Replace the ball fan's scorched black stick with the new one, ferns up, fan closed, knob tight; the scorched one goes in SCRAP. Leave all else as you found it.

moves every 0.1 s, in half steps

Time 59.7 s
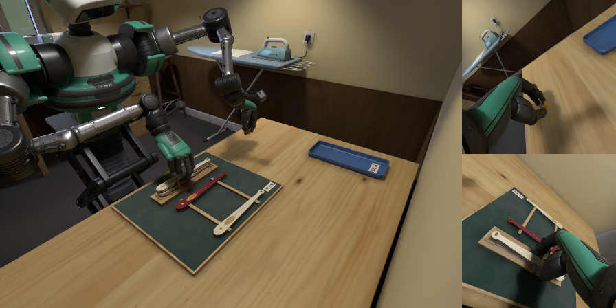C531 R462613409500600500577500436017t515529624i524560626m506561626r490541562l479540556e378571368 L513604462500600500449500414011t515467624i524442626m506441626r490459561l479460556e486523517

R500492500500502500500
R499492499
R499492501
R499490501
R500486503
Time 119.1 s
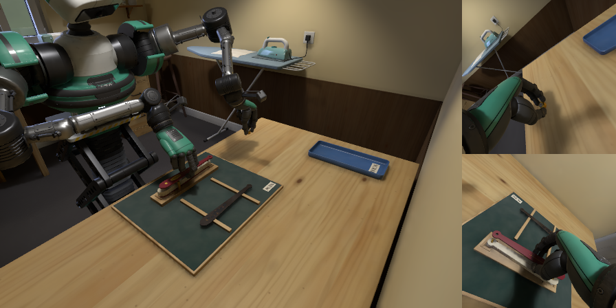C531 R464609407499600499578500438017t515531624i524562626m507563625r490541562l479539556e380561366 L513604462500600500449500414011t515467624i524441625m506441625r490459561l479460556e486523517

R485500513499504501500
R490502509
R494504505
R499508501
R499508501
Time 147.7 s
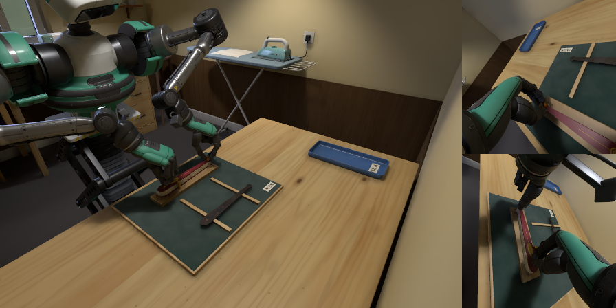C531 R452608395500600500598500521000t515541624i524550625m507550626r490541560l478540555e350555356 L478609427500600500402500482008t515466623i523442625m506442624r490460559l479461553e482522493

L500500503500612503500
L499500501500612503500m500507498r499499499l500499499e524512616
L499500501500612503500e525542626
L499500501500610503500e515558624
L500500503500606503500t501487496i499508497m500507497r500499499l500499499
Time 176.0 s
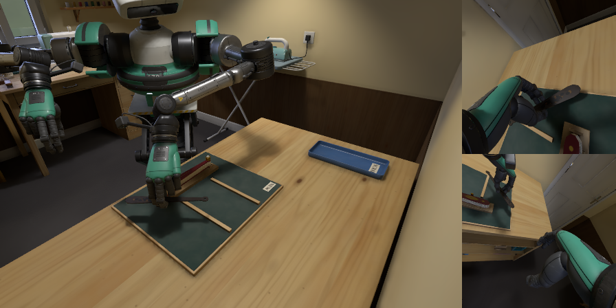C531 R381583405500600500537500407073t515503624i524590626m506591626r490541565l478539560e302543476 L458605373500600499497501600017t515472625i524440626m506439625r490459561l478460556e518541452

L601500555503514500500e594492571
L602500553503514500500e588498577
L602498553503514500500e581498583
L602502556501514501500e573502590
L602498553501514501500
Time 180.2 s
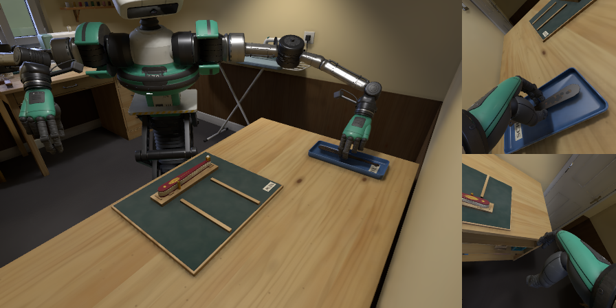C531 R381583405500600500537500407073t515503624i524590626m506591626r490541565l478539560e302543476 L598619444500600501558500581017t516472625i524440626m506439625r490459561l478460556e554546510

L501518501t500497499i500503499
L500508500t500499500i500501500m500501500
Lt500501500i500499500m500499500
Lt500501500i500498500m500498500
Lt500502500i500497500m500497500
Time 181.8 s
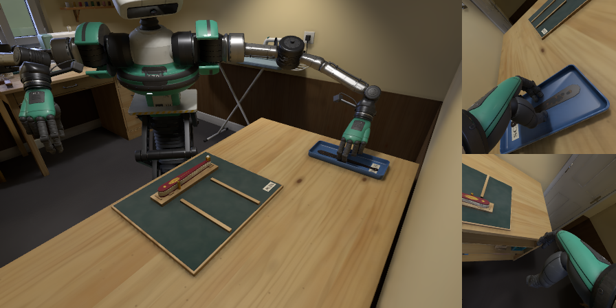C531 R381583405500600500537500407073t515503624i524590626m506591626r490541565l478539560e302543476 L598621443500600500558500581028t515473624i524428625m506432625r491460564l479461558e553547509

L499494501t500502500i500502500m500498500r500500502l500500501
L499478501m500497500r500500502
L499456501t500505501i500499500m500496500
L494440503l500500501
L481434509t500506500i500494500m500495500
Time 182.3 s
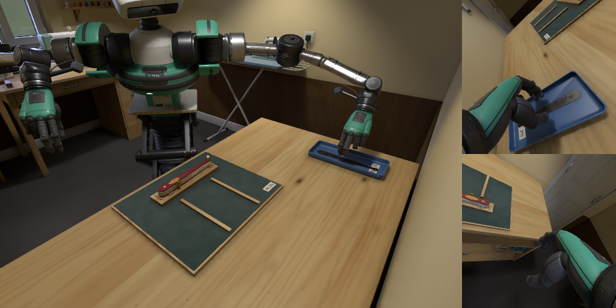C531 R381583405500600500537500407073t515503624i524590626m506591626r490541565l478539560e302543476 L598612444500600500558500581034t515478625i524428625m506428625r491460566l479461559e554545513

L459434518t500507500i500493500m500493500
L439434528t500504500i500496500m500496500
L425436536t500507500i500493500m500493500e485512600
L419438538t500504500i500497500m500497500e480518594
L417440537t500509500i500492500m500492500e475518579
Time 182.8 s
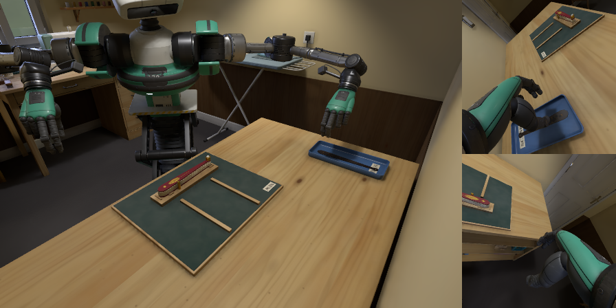C531 R381583405500600500537500407073t515503624i524590626m506591626r490541565l478539560e302544476 L581596451501600500558499582052t515487624i524419625m506420625r491460566l479461560e551547535

L428446530t500503500i500498500m500497500
L442460525t500507500i500493500m500493500
L464476517t500510500i500490500m500490500
L483490508t500512500i500488500m500489500
hold
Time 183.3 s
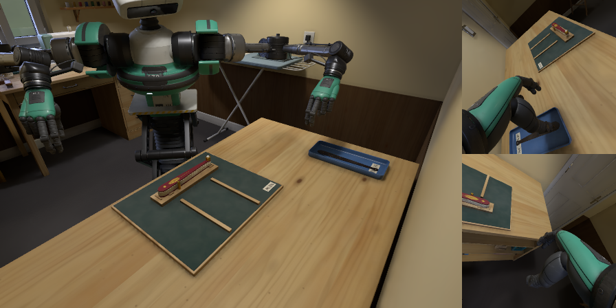C531 R381583405500600500537500407073t515503624i524590626m506591626r490541565l478539560e302543476 L571589456500600500558500582079t515500625i524406626m506406625r491460566l479461560e547548546

Li500497500
hold
Lm500499500
hold
hold
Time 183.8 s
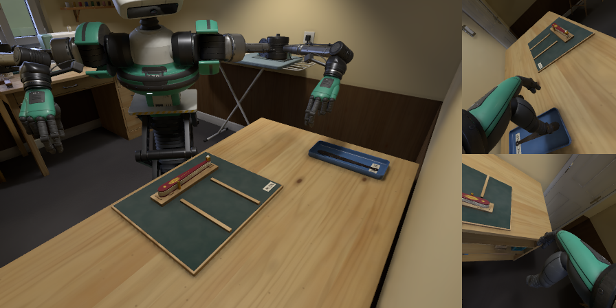C531 R381583405500600500537500407073t515503624i524590626m506591626r490541565l478539560e302543476 L571589456500600500558500581084t515503624i524404626m506404625r491460566l479461560e547548545

hold
hold
hold
hold
hold
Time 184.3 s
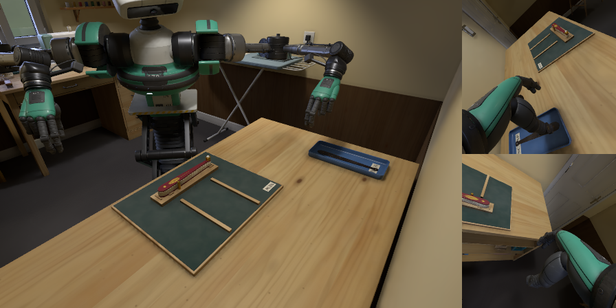C531 R381583405500600500537500407073t515503624i524590626m506591626r490541565l478539560e302543476 L571589456500600500558500581084t515503624i524404626m506404625r491460566l479461560e547548545

done
